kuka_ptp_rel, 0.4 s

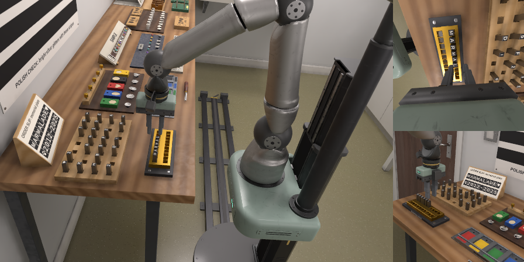R joints 12 3 11 125 -1 52 -90, 403 -10 83, 1 -1 -100, 100 -1 1, 23. Torso joints 418. Base. Camera 351 773 687, -8 -79 -60, -99 1 11

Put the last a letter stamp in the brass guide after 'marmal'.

PTP_REL {A1 -2.82, A2 9.90, A3 1.09, A4 -12.77, A5 -2.58, A6 3.15, A7 5.02}
